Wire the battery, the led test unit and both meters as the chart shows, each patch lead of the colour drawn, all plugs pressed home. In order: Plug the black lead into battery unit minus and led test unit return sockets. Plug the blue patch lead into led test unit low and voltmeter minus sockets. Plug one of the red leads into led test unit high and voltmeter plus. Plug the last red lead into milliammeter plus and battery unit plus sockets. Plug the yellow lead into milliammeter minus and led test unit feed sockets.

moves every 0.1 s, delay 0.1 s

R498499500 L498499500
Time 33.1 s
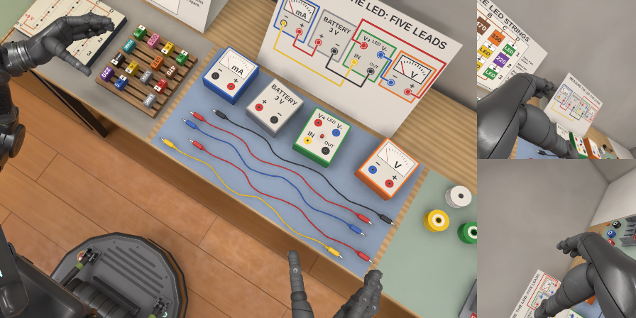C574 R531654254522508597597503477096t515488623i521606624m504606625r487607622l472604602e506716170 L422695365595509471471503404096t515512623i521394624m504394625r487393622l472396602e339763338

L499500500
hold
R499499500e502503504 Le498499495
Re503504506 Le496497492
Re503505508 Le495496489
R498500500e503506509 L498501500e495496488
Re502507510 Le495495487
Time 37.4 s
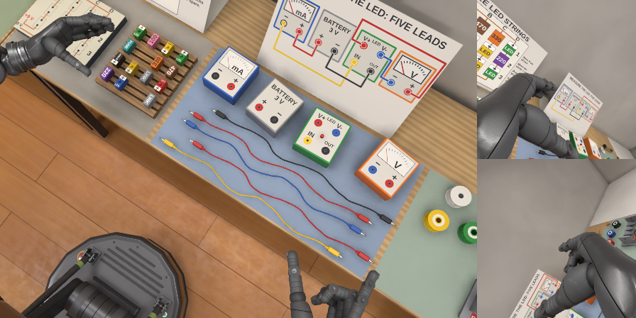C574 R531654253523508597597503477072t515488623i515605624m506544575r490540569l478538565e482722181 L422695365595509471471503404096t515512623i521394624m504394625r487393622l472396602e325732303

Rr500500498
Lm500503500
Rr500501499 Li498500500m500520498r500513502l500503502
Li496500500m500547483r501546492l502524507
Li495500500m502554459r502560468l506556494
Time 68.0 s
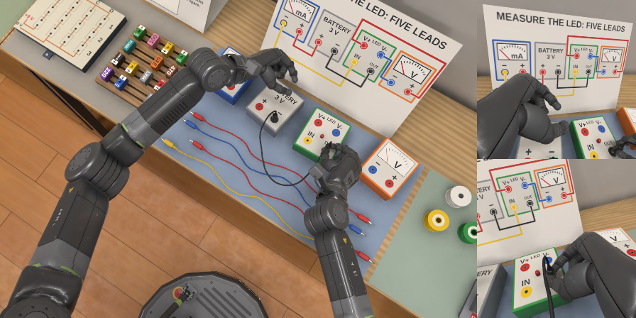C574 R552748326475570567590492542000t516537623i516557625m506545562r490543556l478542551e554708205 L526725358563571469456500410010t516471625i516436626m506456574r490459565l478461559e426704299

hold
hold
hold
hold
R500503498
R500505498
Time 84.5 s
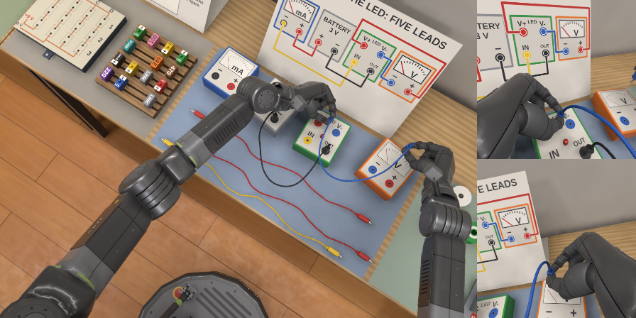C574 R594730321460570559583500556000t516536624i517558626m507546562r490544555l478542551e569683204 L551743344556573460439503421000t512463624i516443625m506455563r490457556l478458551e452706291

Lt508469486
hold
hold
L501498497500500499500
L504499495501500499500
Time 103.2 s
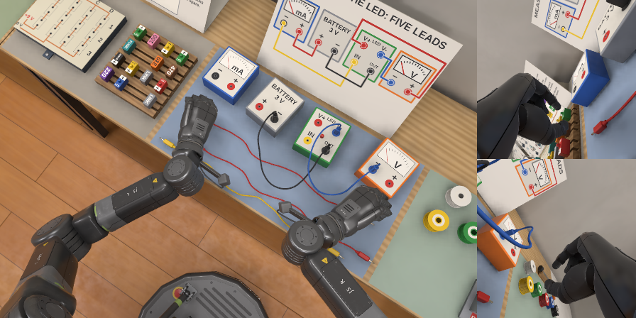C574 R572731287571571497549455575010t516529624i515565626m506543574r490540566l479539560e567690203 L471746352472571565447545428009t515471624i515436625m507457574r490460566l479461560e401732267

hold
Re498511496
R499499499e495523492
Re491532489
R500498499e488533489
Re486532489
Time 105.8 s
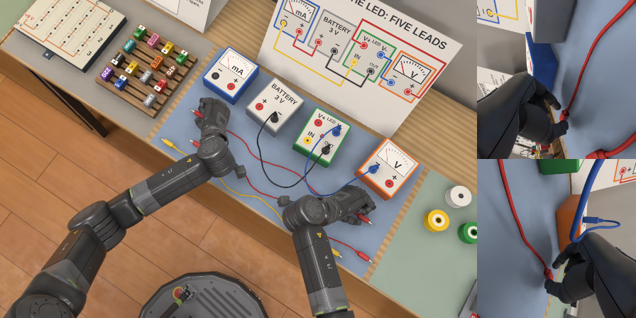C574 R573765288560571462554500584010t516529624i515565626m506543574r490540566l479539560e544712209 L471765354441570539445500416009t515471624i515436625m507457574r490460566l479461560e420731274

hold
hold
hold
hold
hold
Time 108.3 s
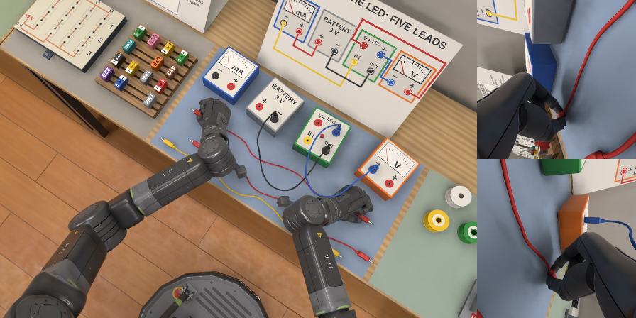C574 R572764288560571463553499585000t515535624i516556625m507544564r490541557l479541552e546711209 L472763354441570539445500416000t514464624i516444625m507456565r490459557l479460552e420731275

R492482486507498496500m500501499r499501499l500501499 L493482486505503496500e477501496
R486483478511497495500 L488482478508504493500
R481485472515497494500t502517494i503484493r499501499 L483485471511505490500r500498499l500499499
R478486468517496494500t503520493i504481492 L481486467512506488500
R477487468519496494500t503523491i504478490r500501500e515512464 L481486466511507487500
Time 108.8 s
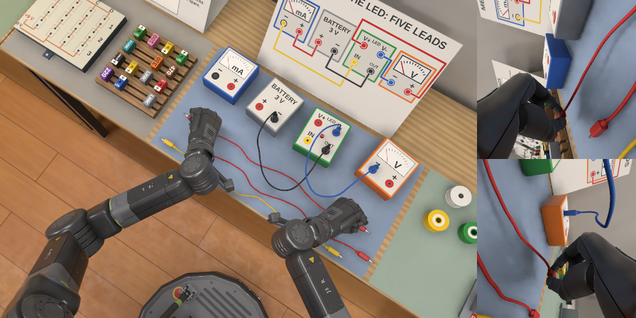C574 R565756278567571480548478585000t515535624i519556626m507545563r489543556l478542551e554717195 L466756344453571553441519422000t515464624i516444625m507455563r490457556l478458551e403732268

R478486469520496496500t504526489i502474487e514509466 L482485467510507486500
R482482475520496498500t507527487i499471484 L486481472509507485500
R486476482520496500500t509530485i504468482 L491476479507507484500
R490469490520496501500i506469483 L496470486506507483500
R493465496520496503500 L500466491504506483500e475487495
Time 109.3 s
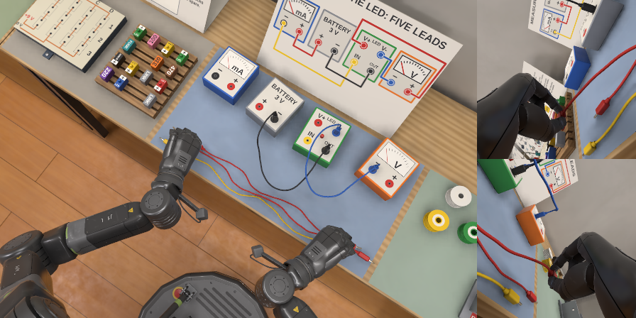C574 R557746269570571510541449575000t512537623i517556625m507545563r490543556l478542551e560720181 L461746332480571567441546434000t515464624i516444625m507455563r490457556l478458551e382728257

R496463500520495505500t510531485 L503463494503506483500
R498462501520495506500t509524490i505476489m500501499r500500499e511493488 L505462496502507483500
R500463503519496508500t508516494i503484493r500501499l500501499e511493490 L507463498500507482500
R503466507518496509500t504514495i502486495e510493492 L511465500498507482500
R508472513517495511500t501514495 L517471503497507482500
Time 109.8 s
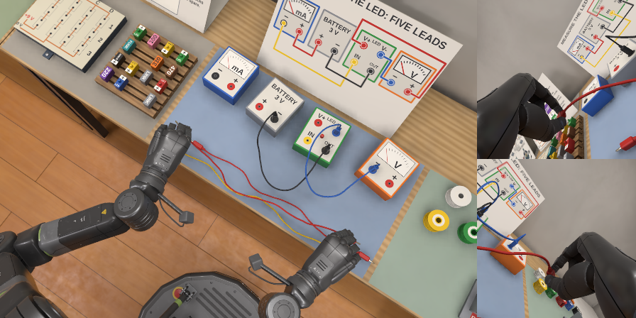C574 R555728271559571538543432559000t519536624i516557625m507546562r490544555l478543550e565717176 L465728330509572569450563441000t515464624i516444625m507455563r490457556l478458551e374722258

R512480519516495512500t499514495l501499500 L524478505496507482500
R516489524514495514500 L531487507493507482500
R518496528513496515500 L535494509491507482500
R519499530512496515500t500515495i503483493m500500501r500499500l500500501e502496504 L538498510490508483500
R518499531511496516500t501518493i504479491 L539499510489508485500
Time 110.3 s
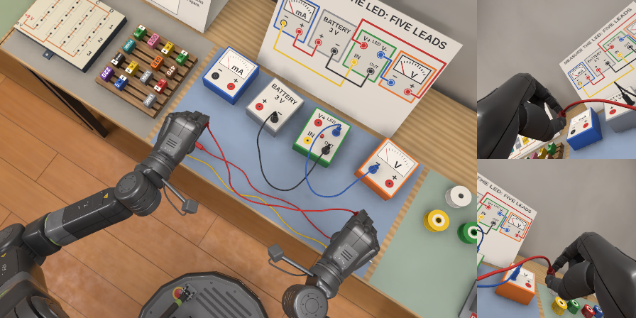C574 R561723284539571559556431546001t518536624i516557626m507546562r490544555l478542550e567715175 L481723334539572558463569438000t515464624i516444625m507455563r490457556l478458551e382726263

R518499531509495517500t501522491i505476489 L539499510488508486500t507468485i506530484
R518499531508495518500t501525489i505474487 L539499510486507487500e525499523
R519499531507495518500t502528487i506471485 L539499510485507488500
R519499531505496519500t502531485i506469483 L539498510484507490500
R519499531503496519500e503487519 L539499510483507491500
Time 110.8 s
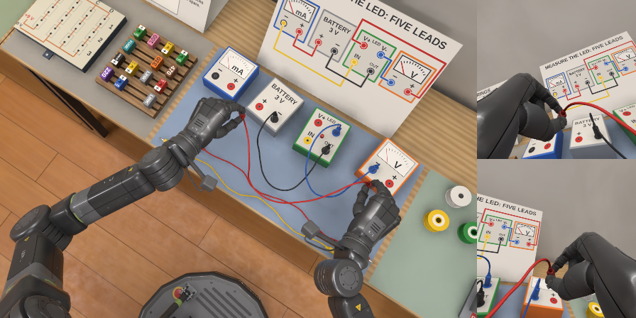C574 R569723300512571569572445543000t518536624i516557625m507546563r490543556l478542551e567713180 L501723339560572534469560427000t516464624i516444625m507455563r490457556l478458551e395725274

R518499532501496519500e504483522 L539498510482508493500
R518499532500495519500i506468483e503480524 L540499510481508495500
R518498532499495519500e502477526 L539498510481507497500
R518499531497496519500 L540499510481507498500
R517502529495496519500 L540499510481507500500
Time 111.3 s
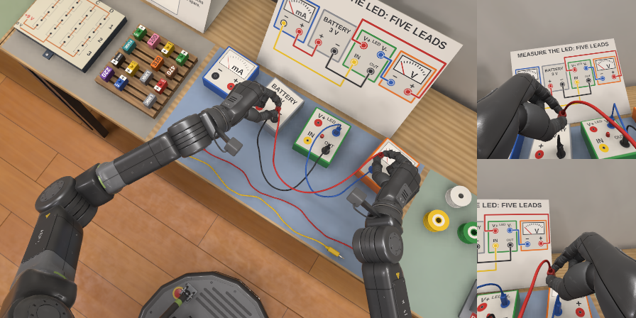C574 R577723317484571569582471549000t517536624i516557626m507546563r490543556l478542551e568703192 L521723343569572503464538415000t516464624i516444625m507455563r490457556l478458551e410718288

R515508526494496518500 L540498510481507502500
R513513521493496516500 L539499509482507504500
R509515514493496513500 L536501508484507504500
R506512508495497509500 L530504507486506505500
R502508503497499505500 L522510505490504504500
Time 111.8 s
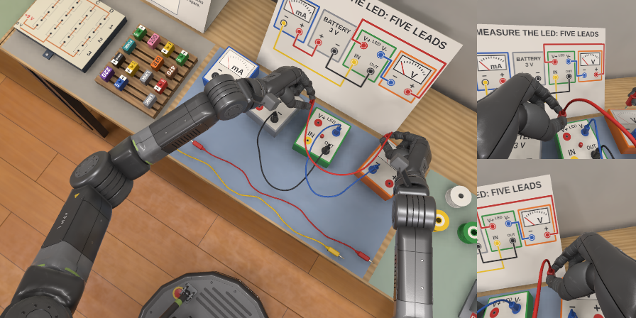C574 R582729327462571559583497556000t516536624i516557626m507546563r490543556l478542551e564692206 L539724348564572473453510412000t516464624i516444625m507455563r490457556l478458551e431707297

Rt502523490i505474488m500500499 L514518503493502503500
Rt500515495i503482493r500501499l500500499 L506528502496501502500
Rt500513496i503484494 L499533502
R500499498 L495533502
Ri503485494l501500500 L493526503
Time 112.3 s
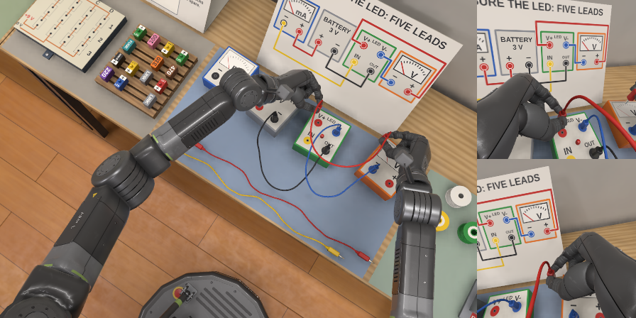C574 R582730327461571559583499556001t515535624i517556626m507546562r490544555l477542550e563692207 L542737349561572467450502413000t516464624i516444625m507455563r490457556l478458551e438708295

L494517503
L494509502
Rt503516494i501486494m500500501r500500501l500500501 L496504500
Lt504469485
hold
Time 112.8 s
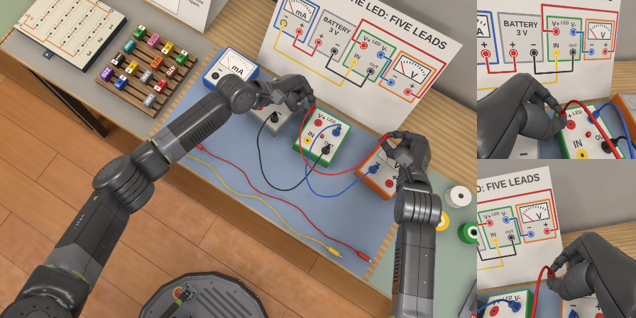C574 R582730327461571559583499556001t514535624i517557625m507546563r490544556l478542551e563692208 L539743351561572467450502413000t516464624i516444625m507455563r490457556l478458551e438709294

hold
hold
hold
R499498498
hold
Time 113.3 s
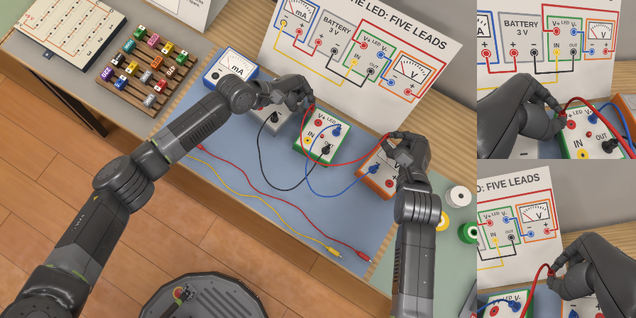C574 R582730327461571559583499556001t515535624i516557625m507546563r490544556l478542551e563692208 L539743351561572467450502413000t516464624i516444625m507455563r490457556l478458551e438709294

Rt504514495
hold
hold
hold
hold
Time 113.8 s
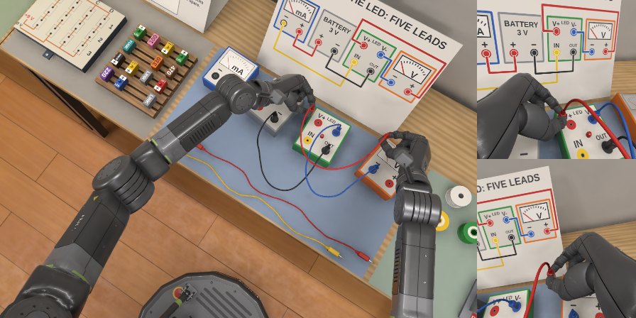C574 R582730327461571559583499556001t516535624i516557625m507546563r490544556l478542551e563692207 L539743351561572467450502413000t516464624i516444625m507455563r490457556l478458551e438709294

hold
hold
hold
hold
R499498498 L503498496
L507498494
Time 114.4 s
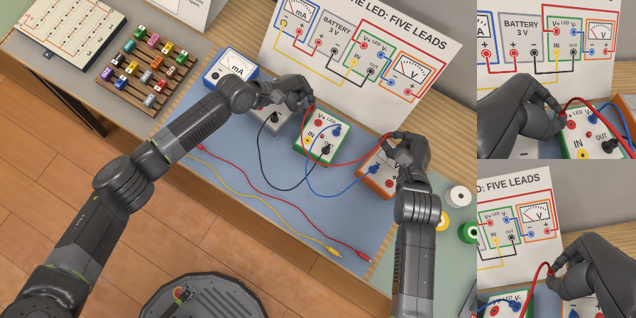C574 R582730327461571559583499556001t516535624i516557625m507546563r490544556l478542551e563692207 L539743351561572467450502413000t516464624i516444625m507455563r490457556l478458551e438709294

L511499491
L513499489500500501500
L513499489
L510499491
L505501495
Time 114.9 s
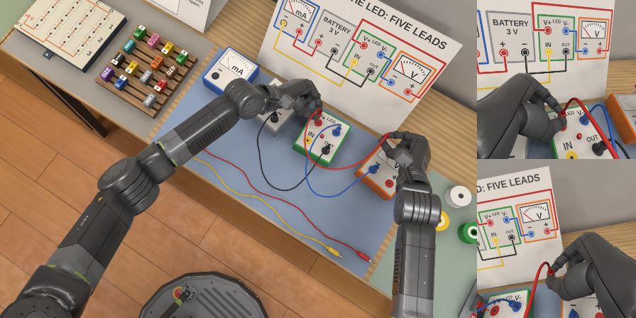C574 R582730327461571559583499556001t516535624i516557625m507546563r490544556l478542551e563692207 L545743347560573467450502413000t516464624i516444625m507455563r490457556l478458551e442709293

L501503498
L499504500
L498504501
L499503501
L499504501
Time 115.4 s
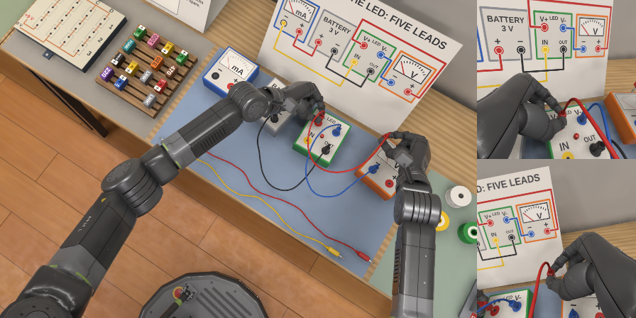C574 R582730327461571559583499556001t516535624i516557625m507546563r490544556l478542551e563692207 L545745347560573467450502413000t516464624i516444625m507455563r490457556l478458551e443710292

Rt501515495 L499504499
L499504498
L500502498
hold
hold
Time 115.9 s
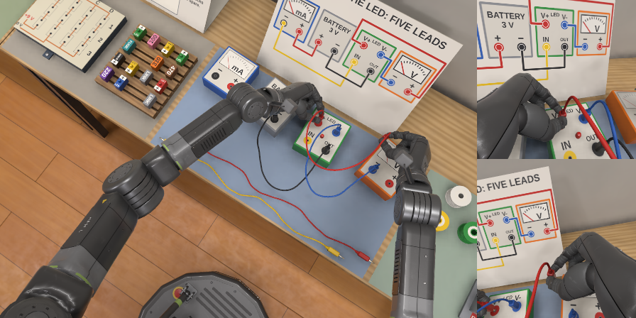C574 R582730327461571559583499556001t515535624i516557625m507546563r490544556l478542551e563692207 L545747347561572467450502413000t516464624i516444625m507455563r490457556l478458551e443710292

L499503499
L499506498
L499509498
L498511498501500500500
L498511498502500499500
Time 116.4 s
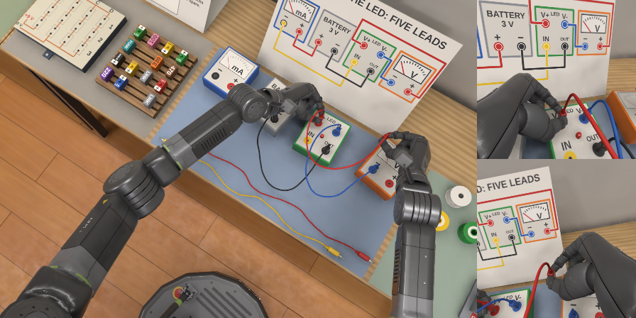C574 R582730327461571559583499556001t515535624i516557625m507546563r490544556l478542551e563692207 L545748347561572467451502413000t517464624i516444625m507455563r490457556l478458551e444710292

L498513498503500499500t501469485i506531483
L498515497
L498516497502501501500
L498517497501501501500
L498517497
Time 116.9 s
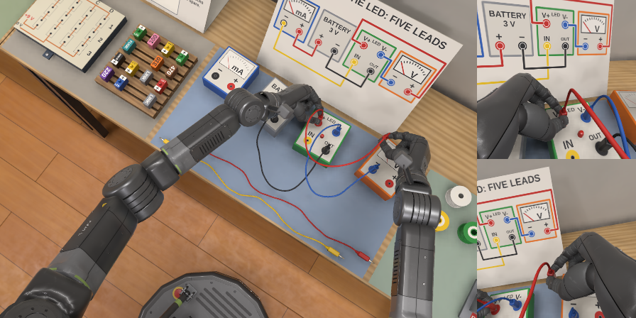C574 R581730326461571559583499556001t515535624i516557625m507546563r490544556l478542551e563692208 L545749348564571470450508414000t520464624i517444625m507455563r490457556l478458551e443712291

L498518497500500502500
L498518497
L498517497500500502500
hold
L499516497
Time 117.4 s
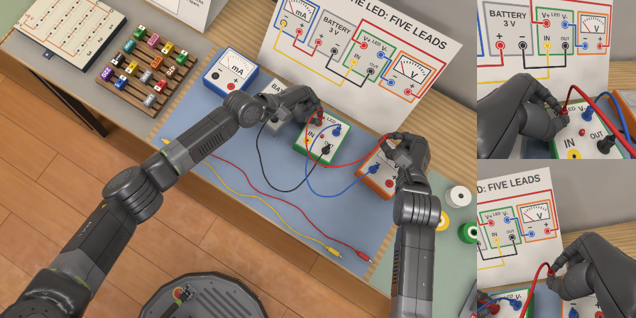C574 R581730326461571559583499556001t515535624i516557625m507546563r490544556l478542551e563692208 L545750348564571471451509414000t522463623i517444625m507455563r490457556l478458551e443713290

hold
hold
L498518497500500503500
L497520496501500502500
hold
L499511497t498470486
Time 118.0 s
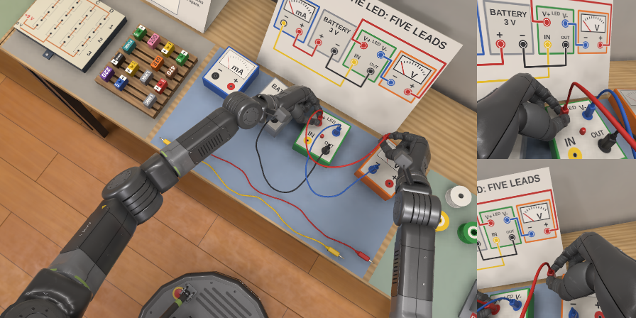C574 R582730326461571559583499556001t515535624i516557625m507546563r490544556l478542551e563692208 L544753347564571472451510413000t522463623i517444625m507455563r490457556l478458551e442714289

hold
hold
hold
L499511497
L499514497
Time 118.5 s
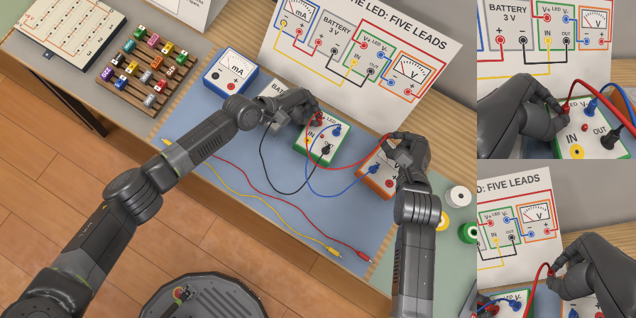C574 R582730327461571559583499556001t515535624i516557625m507546563r490544556l478542551e563692208 L544753347564571472451510414000t522463623i517444625m507455563r490457556l478458551e442714289

hold
hold
hold
hold
L500509497497500504500t498484494i503517493
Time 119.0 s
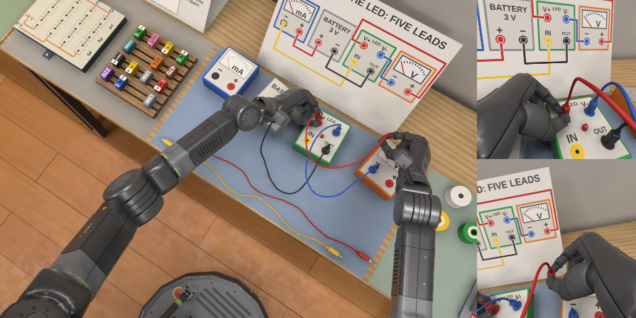C574 R581730326461571559583499556001t515535624i516557625m507546563r490544556l478542551e563692208 L544753347565571472451511414000t523463623i517444625m507455563r490457556l478458551e443714289

Rt503515495i502486495 L501505498496500505500t500499500i500500501
L503500498495501505500t500501500i499499500
L505496498495501504500t499501500i498499499
L504496498t499501499i499498499
L502496497t500501499i500497500
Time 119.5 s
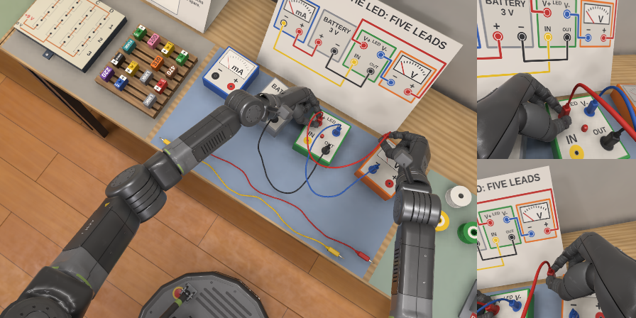C574 R582730327461571558583500556001t516535624i516557626m507546563r490544556l478542551e563692208 L545753348561572467450502413003t523467624i517443625m507455563r490457556l478458551e445711291

Lt497504500i499494500m500500502r500502503l501502502
L499497498t494504500m500501507r500501503l500501503
Lt494502501m500500505r500502506l501502506
Lm500500503r500500504l500501504
Lt498500500m500500502r500500502
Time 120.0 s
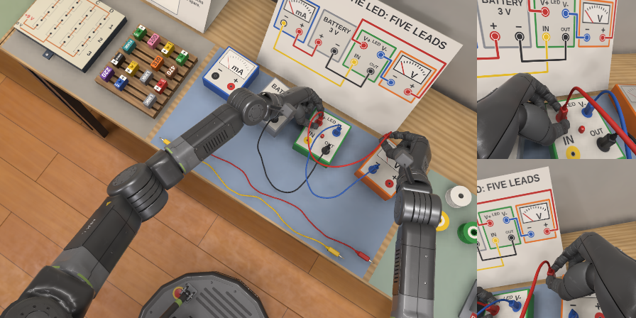C574 R582730327461571559583499556001t516535624i516557626m507546563r490544556l478542551e563692207 L545753347560572467450502413010t517471624i516436625m507456569r490459561l478460556e445711291

Lr500500502l500500502
R500495496 L499497499t499500500m499500502
R501490494500501500500 L497495500m499500502r500500502
R503480488500502500500 L493489503m500500502r500500502l501500501
R505471483500503500500e519491481 L488483505m500500502e488494508
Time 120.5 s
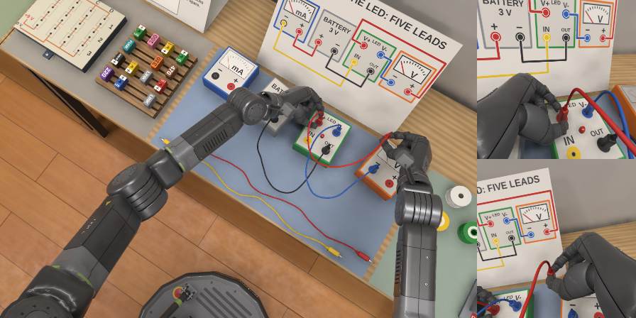C574 R582728326461571559583500556001t516535624i516557626m507546563r490544556l478542551e565691205 L545752348560572467450502413010t516471624i516436625m506456571r490459564l478460558e444711291

R508467474500504499500 L486472506m500500502r500501501l501500501
R510471467500505499500 L486463506499502500500m500500502r500501501
R512482461500505500500t501517494i503483493 L493455504499504500500
R514494459500505500500t502520492i504479491 L502451501499506500500
R513510463500505499500t503523490i505476489 L515455495499507500500
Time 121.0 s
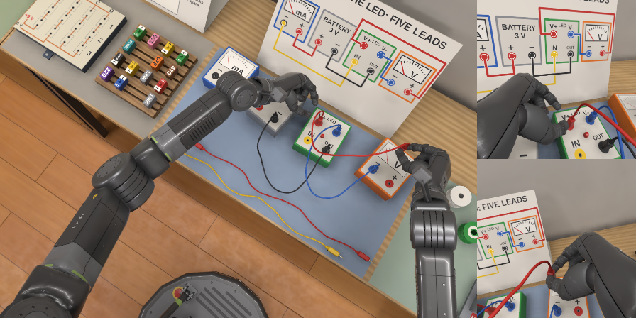C574 R587716312467571562587498549001t516536624i516557625m507546563r490544556l478542551e576690189 L540736351559572464447501415009t516471624i516436625m506457574r490460566l479461559e439705297

R510523471500505499500t503527488i505473487 L524463490499508500500
R506534480500504500500t504528488i506472486e500516483 L531478486499508499500
R503540488t502519492i504480491m500500499e496516491 L533491486499508499500
R501540493500501500500t502514495i503485494r500500499l501500499e494516496 L529500488499506500500
R501537494 L521502491500504500500
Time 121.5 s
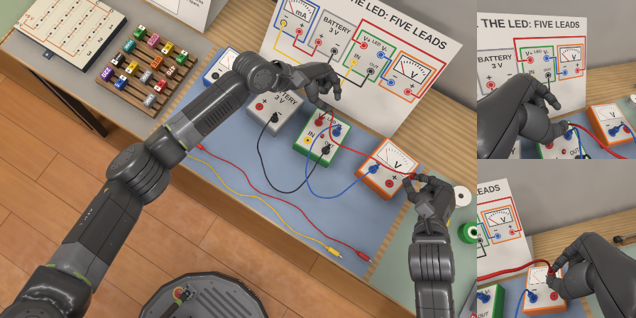C574 R592730301471572564590498543000t516536624i516557625m507546562r490544556l478542551e577698180 L553724346555571455437500423009t515471624i516436625m506457574r490460566l479461559e453696296

R502529494 L511502495500502500500
R502521493 L503500497
R501513493
R501507494
hold
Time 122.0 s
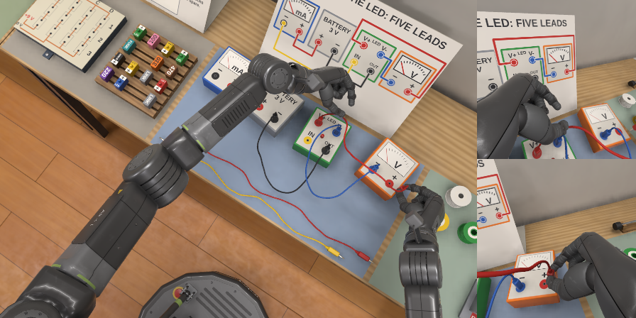C574 R593742298472572564590498543001t516536624i518557626m507546562r490544555l478542550e575702178 L557725344553571454435500424009t515471624i516436625m506457574r490460566l479461559e457694296

hold
hold
L499499499
hold
hold
R499499500
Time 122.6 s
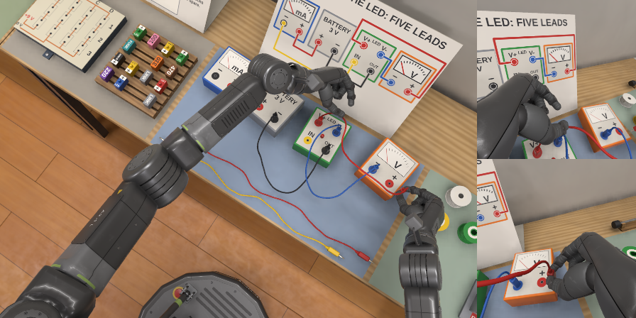C574 R593743298472572564590498543001t516536624i518557626m507546562r490544555l478542550e575702178 L557725344553571454435500424010t515471624i516436625m506457574r490460566l479461559e457694296

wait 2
R497498503
R496498507499500500500
R494499512
R493500514499500501500
R493500512499500501500
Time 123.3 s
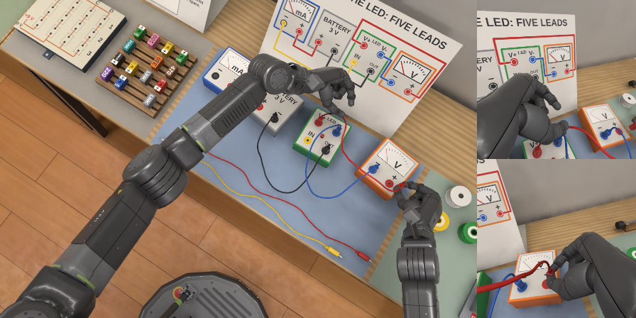C574 R591743302471572563590499543001t516536624i518557626m507546562r490544555l478542550e573702183 L557725344553571454435500424010t515471624i516436625m506457574r490460566l479461559e457694295

R495500509t503515495m500500501r499500501l500500501
R497501505
R498503501
R500504499
R500504499
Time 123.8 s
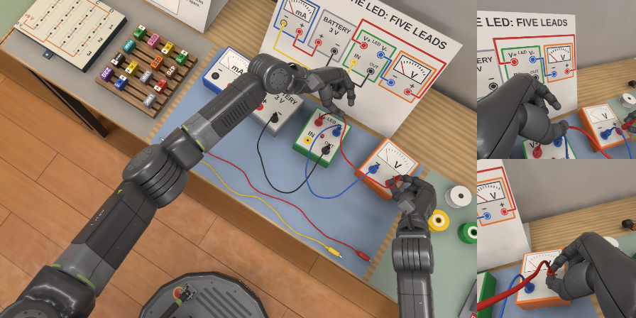C574 R590745305471573562590499543001t516535624i518557626m507546563r489544556l478542551e572703186 L557725344553571454435500424010t515471624i516436625m506457574r490460566l479461559e457694295

R499504499
R499504499
R499504499
R499504499
hold
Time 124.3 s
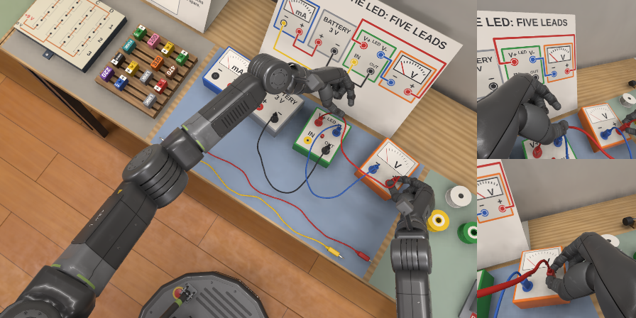C574 R590747305471572562590499543001t517535624i518557626m507546563r489544556l478542551e571704186 L557725344553571454435500424010t515471624i516436625m506457574r490460566l479461559e457694295

Rt503517494i501484494
Rt503520492i502481492
Rt503523491i503478490
Rt504526489i504474488
Rt504528487i504471485
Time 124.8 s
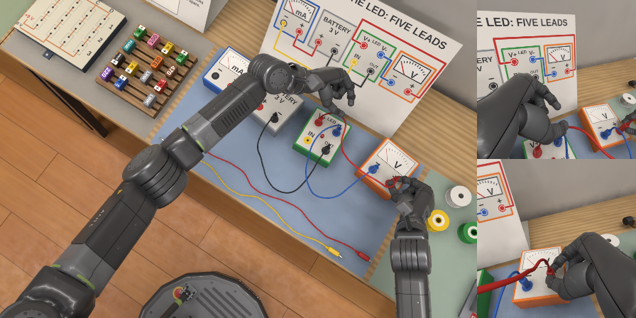C574 R590747305471572563590499543000t517536624i517557626m507546563r489544556l478542551e571704186 L557725344553571454435500424010t515471624i516436625m506457574r490460566l479461559e457694295

Rt504529486i505470484
R499502499t504531485i506469483
R499504499
R499507499
R498509498500500499500
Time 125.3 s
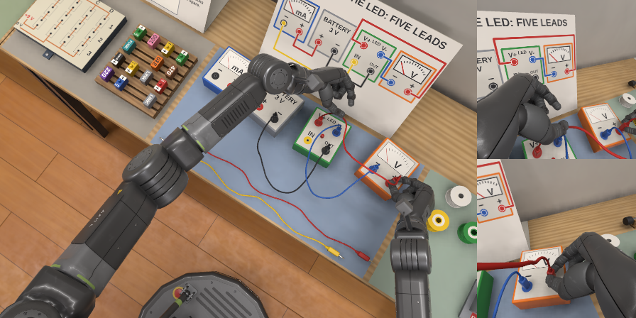C574 R590747305471572563590499543000t518537624i516557625m507546563r489544556l478542551e571704186 L557725344553571454435500424009t515471624i516436625m506457574r490460566l479461559e457694295

R498512497500500498500
R498513497500500498500
R498513497500500498500e497504501
R498515497
R498516497499500498500t500531485
